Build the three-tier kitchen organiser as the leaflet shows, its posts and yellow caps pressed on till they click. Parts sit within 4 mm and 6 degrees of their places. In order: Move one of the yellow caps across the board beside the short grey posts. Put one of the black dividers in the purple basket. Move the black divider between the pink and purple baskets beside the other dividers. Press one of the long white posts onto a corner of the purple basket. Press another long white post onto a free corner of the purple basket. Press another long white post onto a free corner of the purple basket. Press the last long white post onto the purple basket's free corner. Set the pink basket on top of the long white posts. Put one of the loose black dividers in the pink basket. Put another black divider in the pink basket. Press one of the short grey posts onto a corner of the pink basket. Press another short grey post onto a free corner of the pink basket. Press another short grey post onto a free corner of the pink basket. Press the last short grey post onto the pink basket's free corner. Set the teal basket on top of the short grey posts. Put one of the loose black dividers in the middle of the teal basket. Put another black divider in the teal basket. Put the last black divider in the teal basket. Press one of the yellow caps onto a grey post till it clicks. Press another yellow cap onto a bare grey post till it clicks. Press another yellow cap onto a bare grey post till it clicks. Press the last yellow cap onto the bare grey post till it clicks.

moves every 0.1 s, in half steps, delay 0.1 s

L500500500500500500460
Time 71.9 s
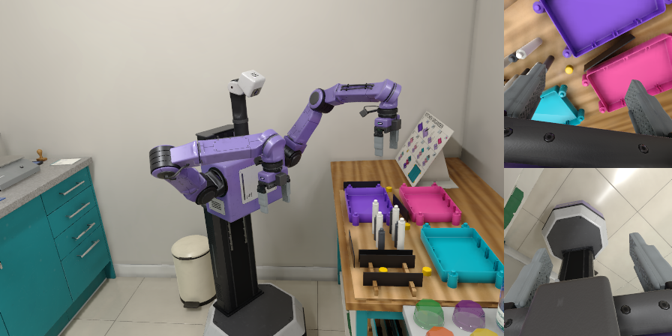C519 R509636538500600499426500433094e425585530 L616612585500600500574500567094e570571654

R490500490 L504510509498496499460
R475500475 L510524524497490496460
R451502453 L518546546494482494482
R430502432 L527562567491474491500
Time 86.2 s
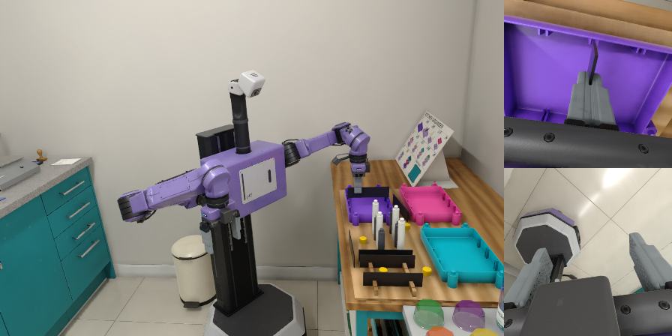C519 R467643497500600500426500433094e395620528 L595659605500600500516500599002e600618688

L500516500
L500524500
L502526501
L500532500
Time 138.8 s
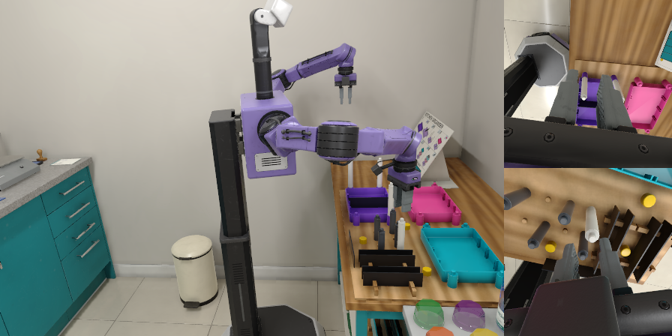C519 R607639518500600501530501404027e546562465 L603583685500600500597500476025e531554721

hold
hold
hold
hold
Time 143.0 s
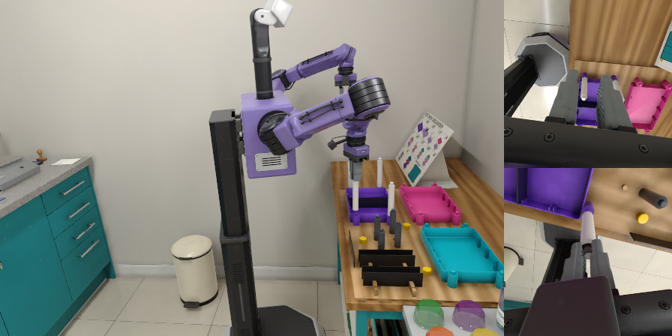C519 R585632573500600500529500404010e573543497 L603583685500600500597500476025e531554721

R505522496
R504522497
R501520498
R500520500
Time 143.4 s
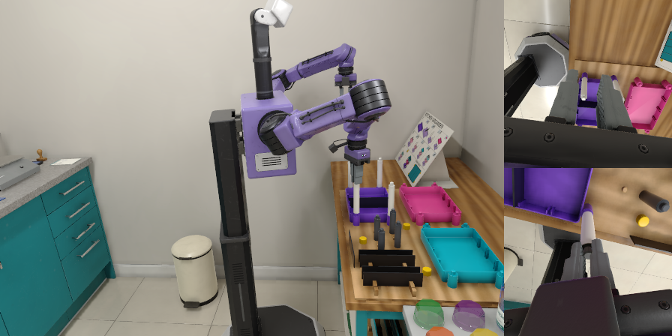C519 R586635573500600499530499404010e574545497 L603583685500600500597500476025e531554721

R500522500
R500526500
R501526498
R499530497
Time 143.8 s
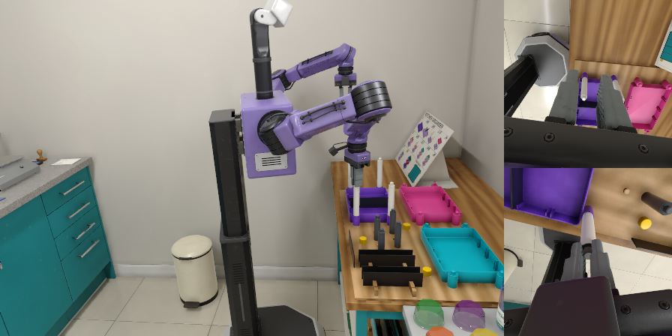C519 R586637573501600500530499404010e575546498 L602583685500600500597500476025e531554721

R499530497500500500500
hold
R504502500
hold
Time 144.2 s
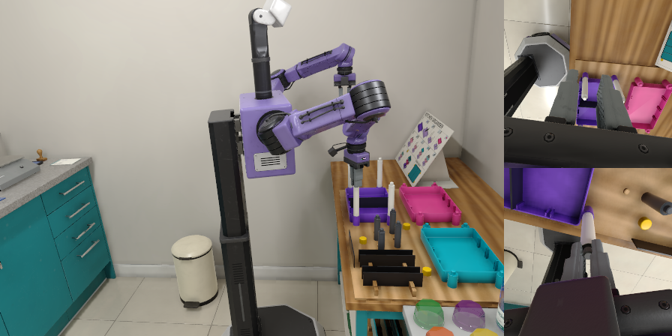C519 R585638573501600500530499404010e575546498 L602583685500600500597500476025e531554721

hold
R504502500
hold
hold
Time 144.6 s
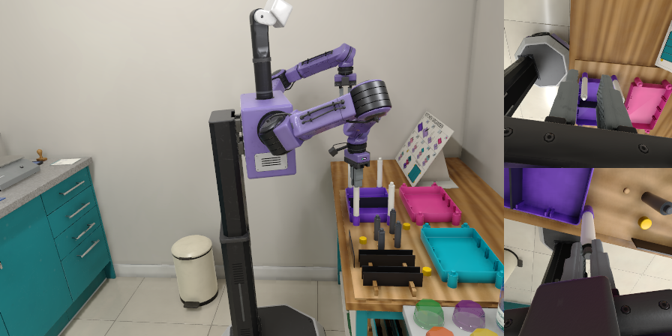C519 R585638573500600500530500405010e575545499 L602583685500600500597500476025e532554721

R504498500
R504494500
hold
R502494501
hold
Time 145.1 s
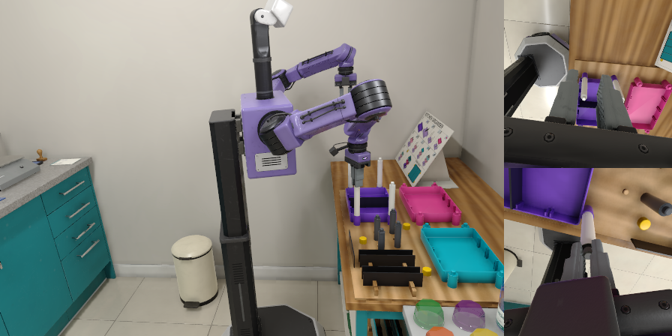C519 R586637573500600499530499405010e575545499 L603583685500600500597500476025e531554721

hold
hold
hold
R500504500
R500508500501500498514
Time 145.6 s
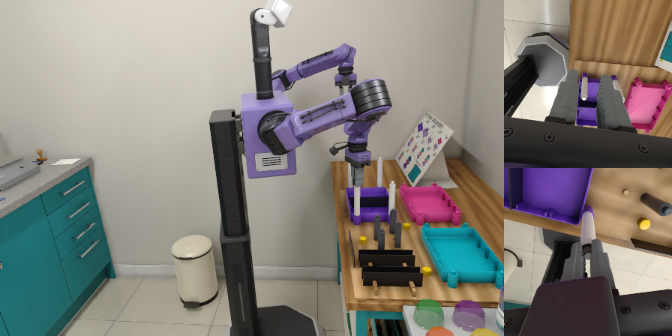C519 R586637573500600499530499405010e575545499 L603583685500600500597500476025e531554721

hold
hold
hold
R500496500
R504476502500498500500
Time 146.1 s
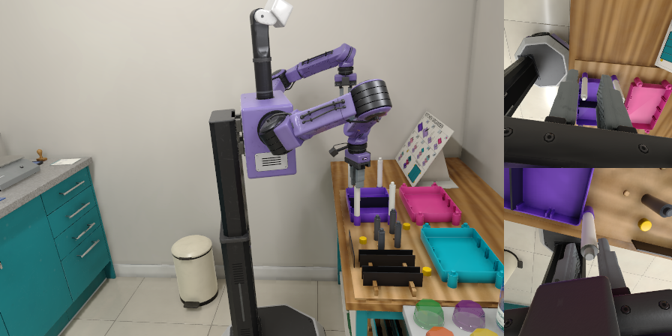C519 R586638573501600500530500405024e575545499 L603583685500600500597500476025e531554721

R513454505500494500500e491486495
R548450521500482500500e502496508
R585460537500468500500e520512527
R614476550499456502500e535526549
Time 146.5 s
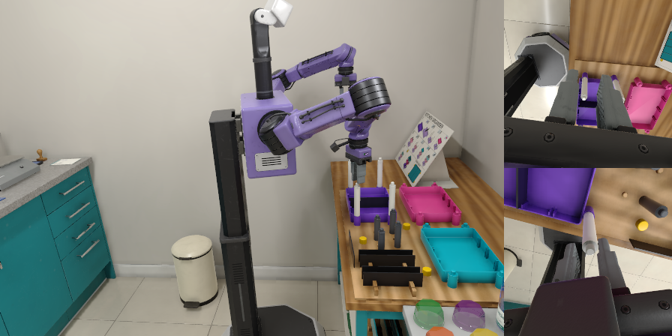C519 R590632575501600500535499406024e575544500 L602583685500600500597500476025e531554721

R627486555499450502500e540532560
R631490557500448500500e541540568
R629490556501448498500e539544571
R627492555501448498500e536548576
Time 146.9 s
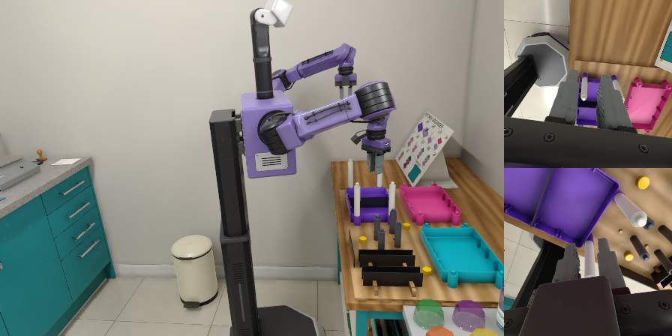C519 R610629583500600499559499419024e582550510 L603583685500600500597500476025e531554721

R624496553501450498500e534552584
R617506552501450498500
R609518547501450498500
R592536541501448498500
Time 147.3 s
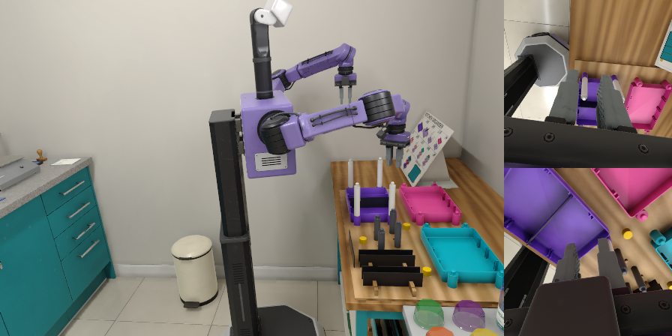C519 R630628592500600500579500439024e587558524 L603583685500600500597500476025e531554721

R573556533501448498500
R548586521501448498500
R528610511501450498500e503580536 Le500500500
R512626504501456498500e498582521
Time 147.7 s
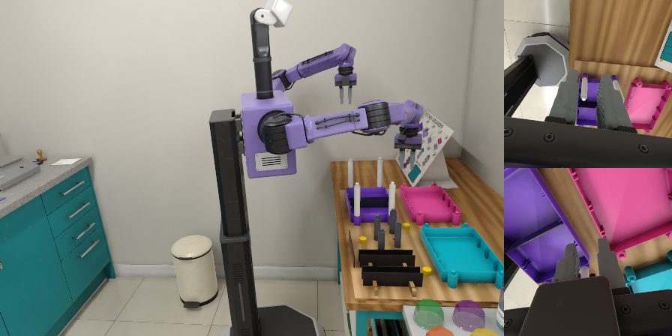C519 R641636597499600500592501461024e588566534 L603583685500600500597500476025e531554721

R504628500501462498500e496578520
R500610500e494562519
R500584500499486497500e493548517
R500550500
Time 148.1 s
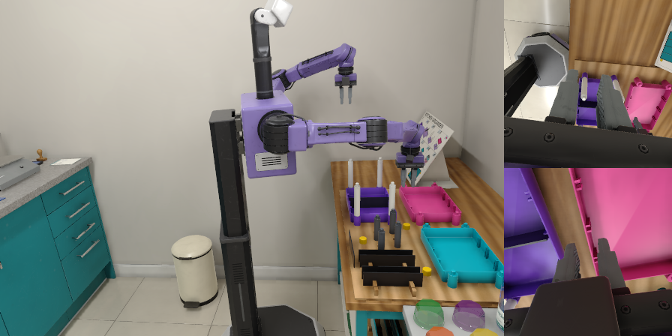C519 R643657598499600500599501483024e587581539 L603583685500600500597500476025e531554721

hold
hold
hold
hold
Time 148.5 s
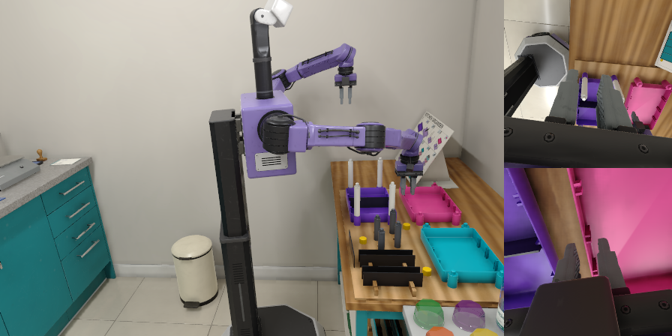C519 R643662598500600500599500485024e587583539 L603583685500600500597500476025e531554721

R499514502
R499528502
R498544504
R499550502
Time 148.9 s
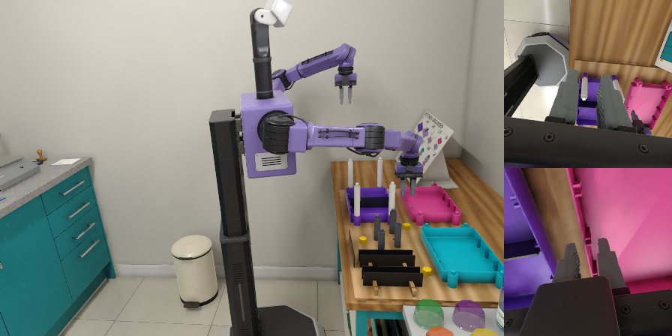C519 R642665598500600500599500485024e586584541 L603583685500600500597500476025e531554721

R499546502
R498540499
R500526500
hold
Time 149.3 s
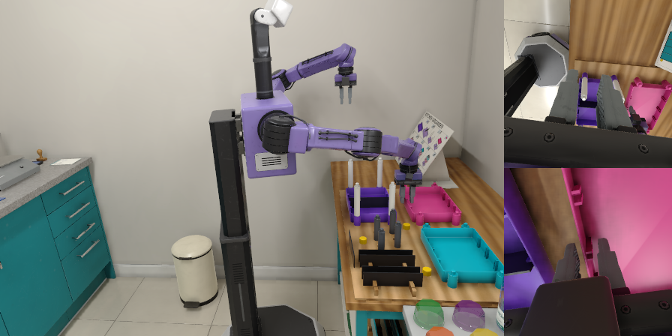C519 R642672598500600500599500485024e585588543 L603583685500600500597500476025e531554721

hold
R500500500500500500475
hold
hold
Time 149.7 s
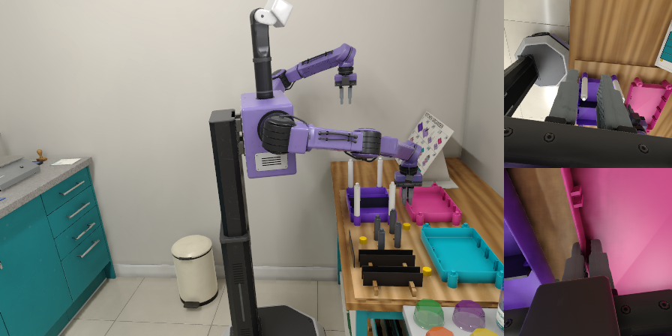C519 R642673598500600500599500485009e585589544 L603583685500600500597500476025e531554721

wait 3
R500474500
R500446500
R501408498e515448465
R498382499e515436460
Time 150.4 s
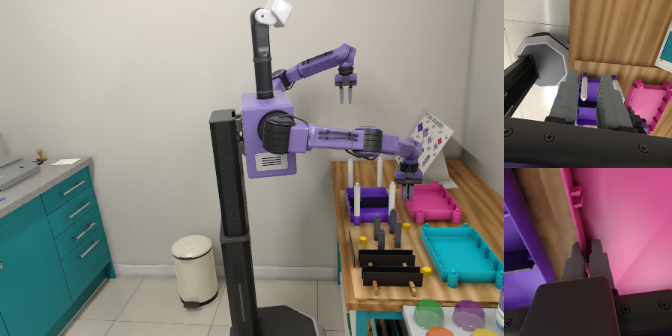C519 R642666598500600500599500484009e586585541 L603583685500600500597500476025e531554721

R498364499e512432461
R497356501
R490356501
R477358505
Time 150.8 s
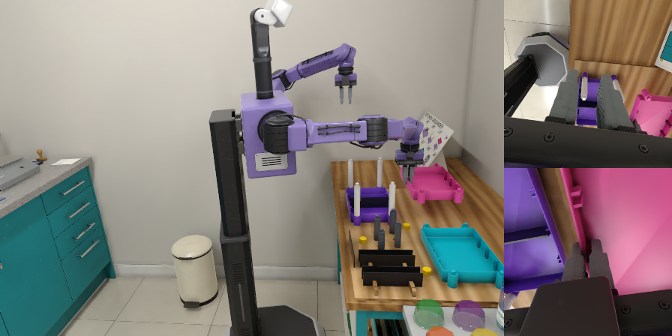C519 R642644598500600500599500484009e588573535 L603583685500600500597500476025e531554721

R451370507500500500500e498422462
R426386510e493424455
R398416515e490436451
R379444518e489444458
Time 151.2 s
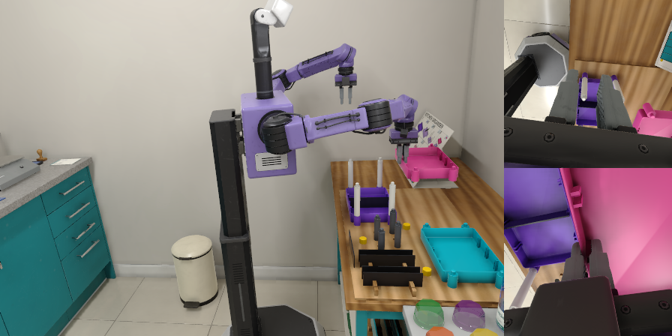C519 R632625600500600501599500484009e587560529 L603583685500600500597500476025e531554721

R366474521e490458465
R361492522e490466472
R363502521e491468484
R371508519e493476492
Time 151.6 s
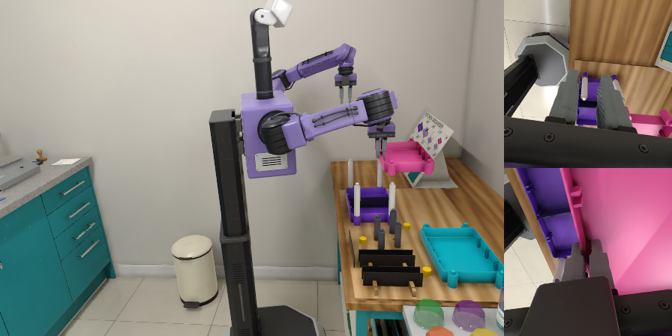C519 R611622603500600500599500484009e586554524 L603583685500600500597500476025e531554721

R399514514
R431518510
R465516506
hold
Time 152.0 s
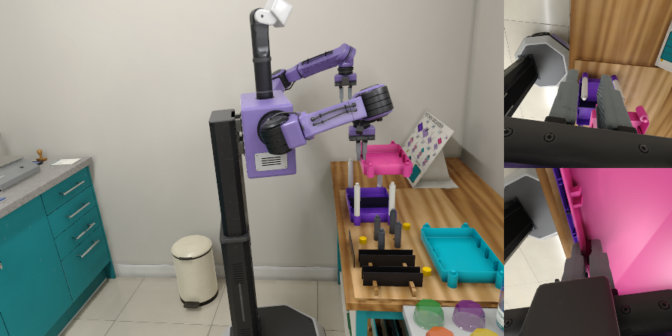C519 R597625605500600500599500484009e585552524 L602583685500600500597500476025e531554721

hold
hold
R498498499
hold
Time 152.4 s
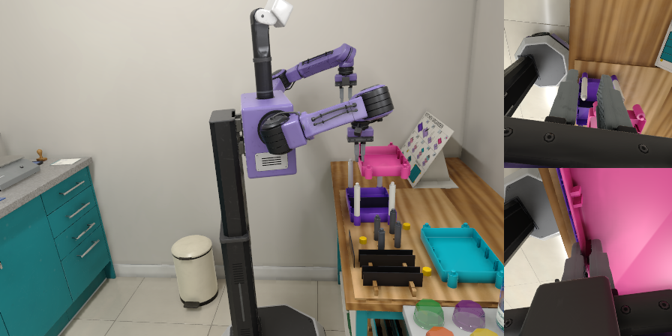C519 R597625605500600500599500484009e585552524 L603583685500600500597500476025e531554721

R490498501499500497500
R476500503
R459502508
R448504508499500497500e500496509
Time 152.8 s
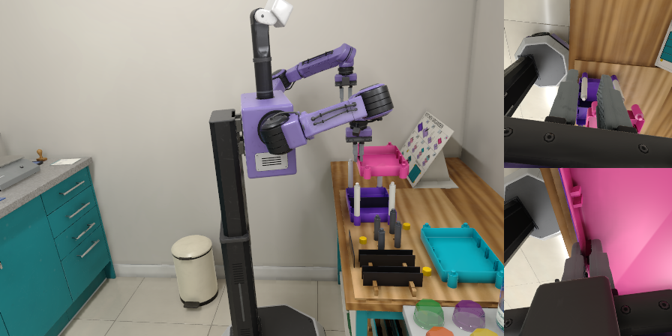C519 R595625606500600500599500484009e585552524 L603583685500600500597500476025e531554721

R452508508e500496509
R463512505498498499500
R480516503
R490518501
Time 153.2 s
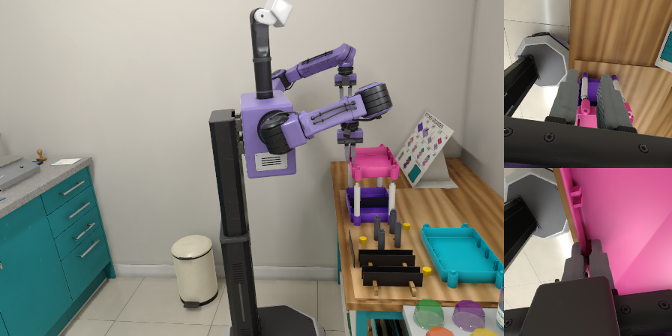C519 R587627607501600499599499485009e585551526 L603583685500600500597500476025e531554721

R497520501
R498520499501500498500
R500520500
R500518500
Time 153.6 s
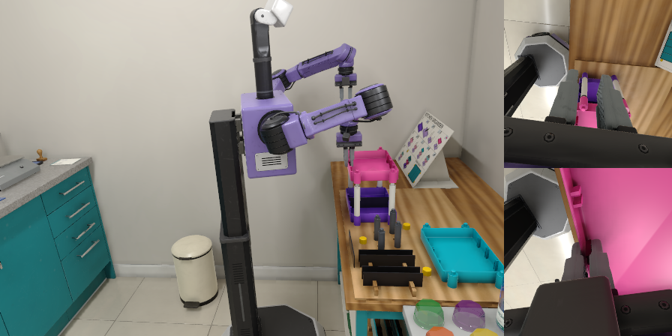C519 R587630607501600500599499485009e585552526 L603583685500600500597500476025e531554721

R500514500
hold
hold
hold
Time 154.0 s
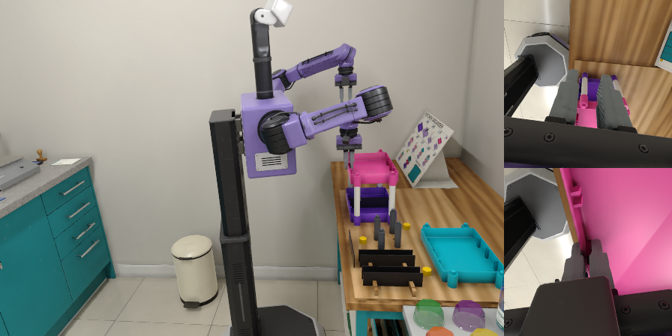C519 R587633607501600500599499485009e586553527 L603583685500600500597500476025e531554721

R498500499500500500512
hold
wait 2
R501496498
R501474498e497492496
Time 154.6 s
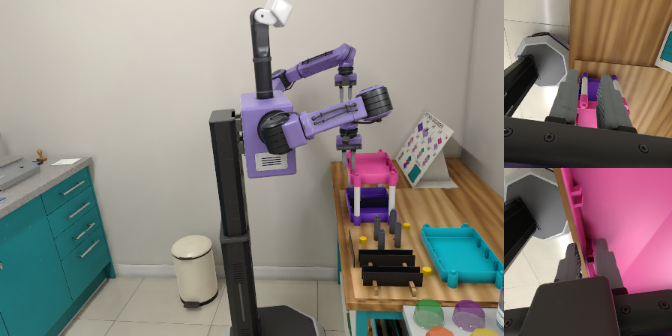C519 R587633607501600500599499485021e586553526 L603583685500600500597500476025e531554721

R502446496500500500493e492476489
R502416480500494500500e486462472
R505402457500486500500e479456446
R508426418500472500500e476476410
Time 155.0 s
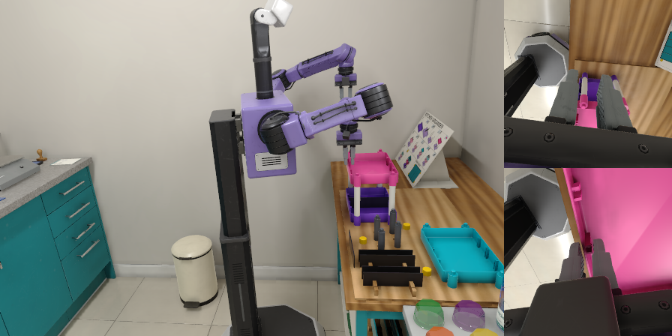C519 R587624606501600500599499486014e584548522 L603583685500600500597500476025e531554721

R515462383500462500500e473504381
R517496359499454502500e468530362
R519512351499452502500e458546355
R517516350499450502500e445550361
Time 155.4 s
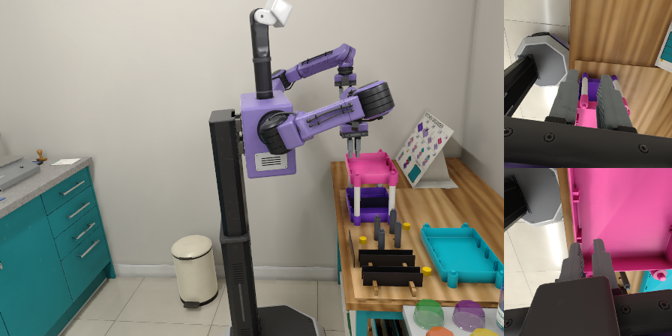C519 R589617588501600501600499507014e579551502 L603583685500600500597500476025e531554721

R517518350498450499500e432552365
R516518352498450499500e420552375
R517518350498450499500
R516520349497450501500
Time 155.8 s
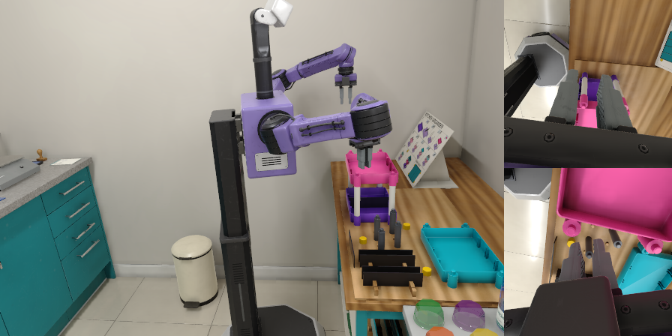C519 R592620564501600501594498534014e567559480 L603583685500600500597500476025e531554721

R518520348497450501500
R517520350499450502500
R517518350499450502500
R517518350500450500500
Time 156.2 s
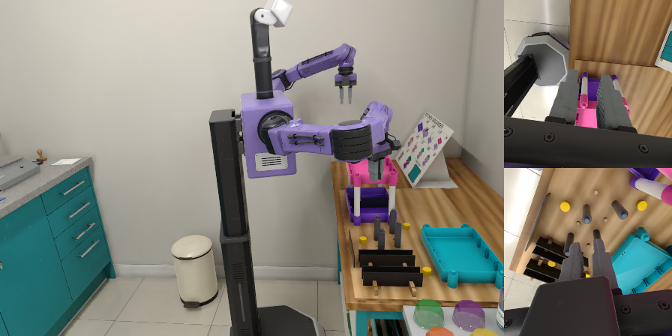C519 R596622540501600501581499559014e549566466 L603583685500600500597500476025e531554721

R517520350498450499500
R516528356498450499500
R514538364498448499500
R514554382497448501500
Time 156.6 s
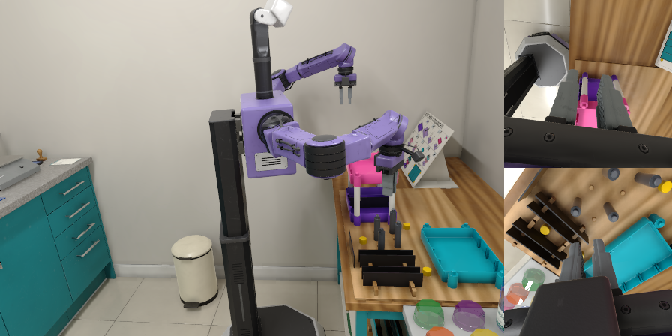C519 R598626516501600501561498579014e533570460 L603583685500600500597500476025e531554721

R510572401497448501500
R507596433498450499500
R504618459500450500500
R502632480500456500500
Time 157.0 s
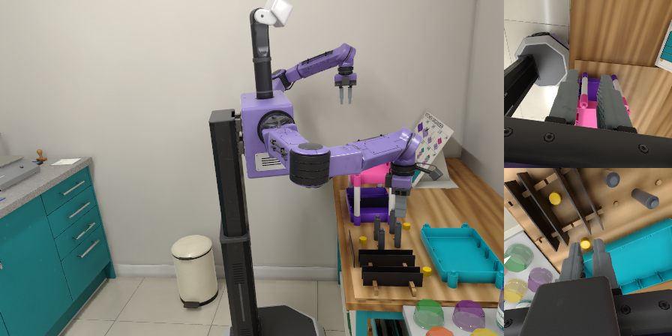C519 R600638501500600501536499593014e528573459 L603583685500600500597500476025e531554721

R501632494498464499500
R500612500499476497500
R499584502
R499550502
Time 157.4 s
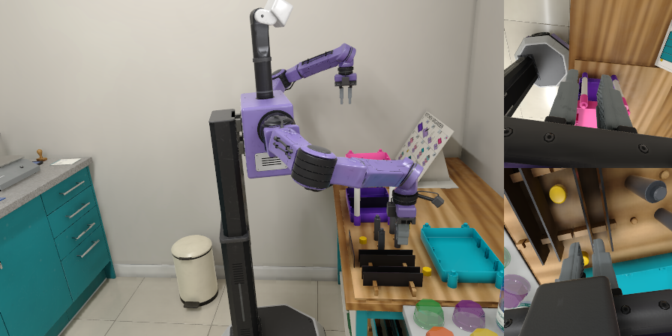C519 R600658499500600500517500599014e532575460 L603583685500600500597500476025e531554721

hold
hold
hold
R500500500
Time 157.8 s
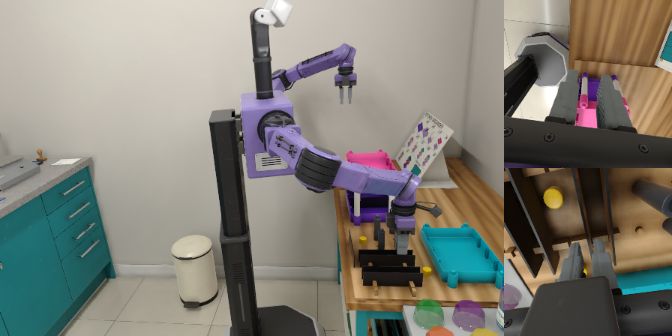C519 R600663499501600501516499599014e533575460 L603583685500600500597500476025e531554721

hold
R500510500
R502528501499500502500e512512507
R501544503
R502550501
R502542501
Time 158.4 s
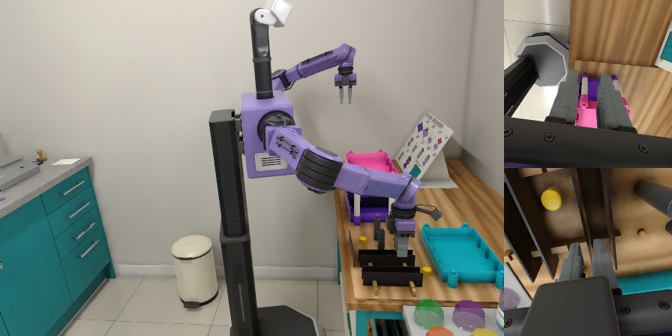C519 R600667500500600500516500599014e535577461 L602583685500600500597500476025e531554721

hold
hold
hold
R500500500500500500485
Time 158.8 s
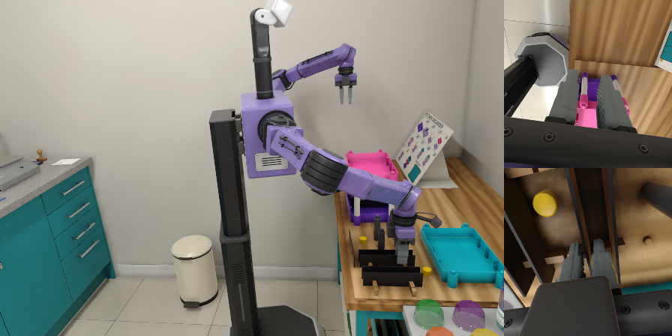C519 R601671500500600500516500599014e537577461 L603583685500600500597500476025e531554721

R500500500
hold
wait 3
R500476500
R499446502
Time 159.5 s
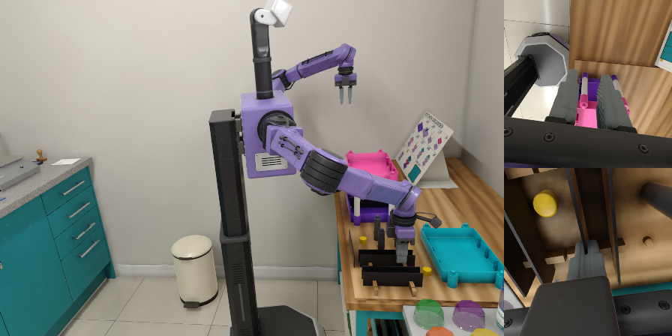C519 R601671500500600500516500599002e537577461 L603583685500600500597500476025e531554721

R501406507
R500380516
R505368532
R507368549
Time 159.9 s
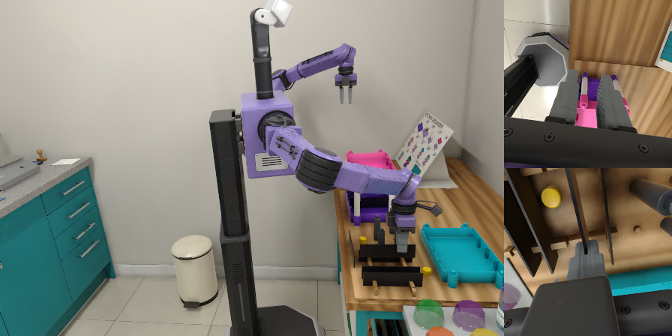C519 R601657501500600500516500599002e532574460 L603583685500600500597500476025e531554721

R513378573
R516392593499498502500
R518408610
R520422622e592474536
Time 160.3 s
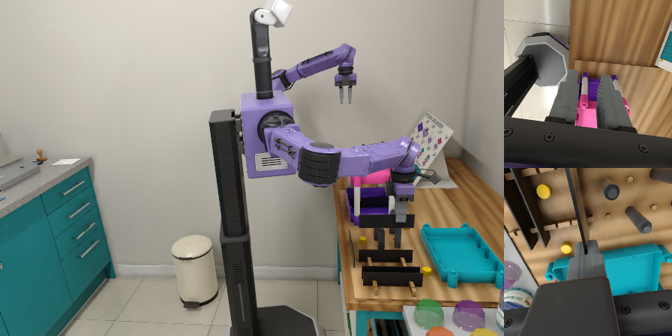C519 R603637512500600500516500599002e539571462 L603583685500600500597500476025e531554721

R521434630e597476543
R522440632
R521444634
R521444634
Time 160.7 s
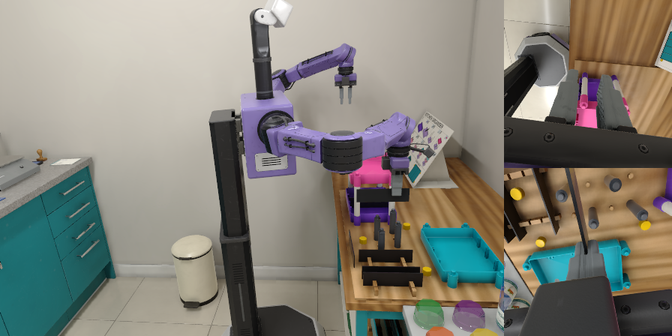C519 R606626533500600500515501599002e555566470 L603583685500600500597500476025e531554721

R521444634
R521444634e586458590
R521444634e579460597
R521444634501498498500e573464605
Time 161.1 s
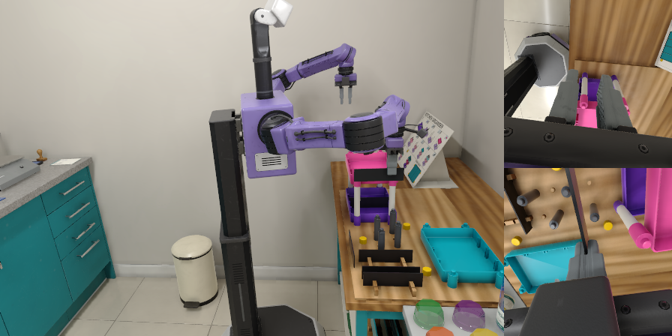C519 R610617555499600499515501599002e570559484 L603583685500600500597500476025e531554721

R521448634
R520458631
R518496619
R516534597
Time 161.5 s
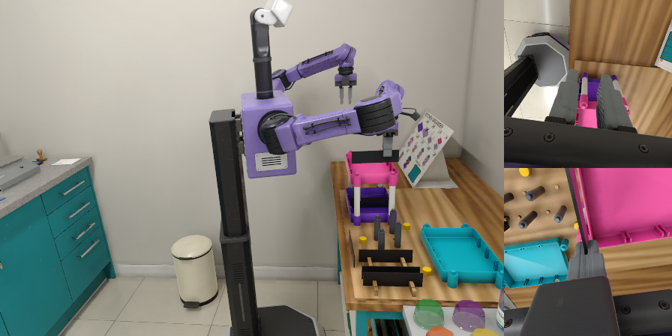C519 R613609577500600499515501599002e580553503 L603583685500600500597500476025e531554721

R512562561e528532554
R506562531e518538526
R503544506
R501522498
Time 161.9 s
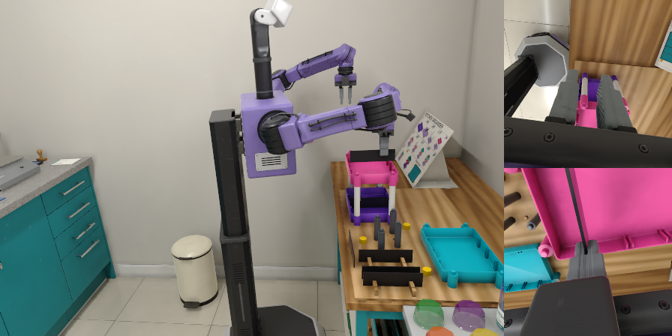C519 R615617588500600500515500599002e584558510 L603583685500600500597500476025e531554721

hold
hold
hold
hold
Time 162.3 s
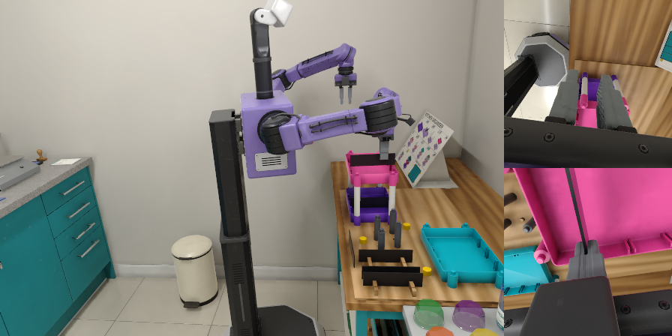C519 R615619588500600500515500599002e584558509 L603583685500600500597500476025e531554721

R499508497
R497516496
R497522496
R498526499
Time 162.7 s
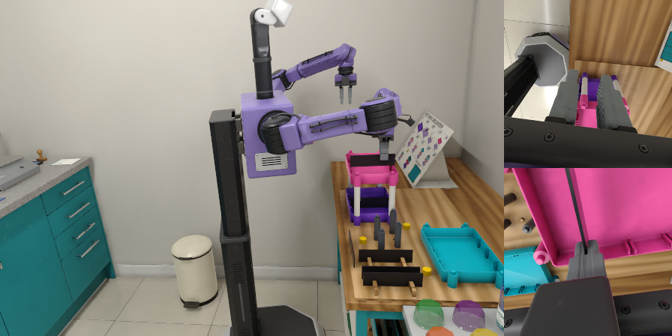C519 R615620587500600500515500599002e584559509 L603583685500600500597500476025e531554721

R500532500
R500540500
R500544500
R500540500
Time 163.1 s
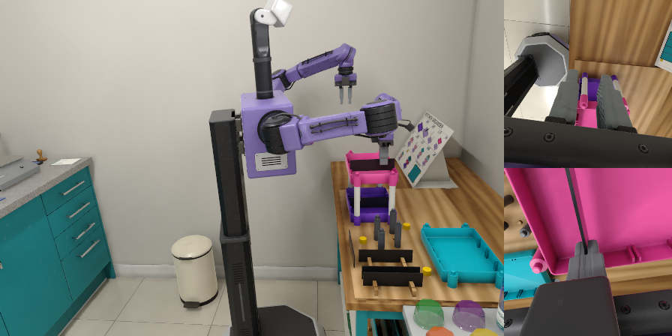C519 R614625587500600500515500599002e584561509 L603583685500600500597500476025e531554721

R500528500
hold
hold
hold
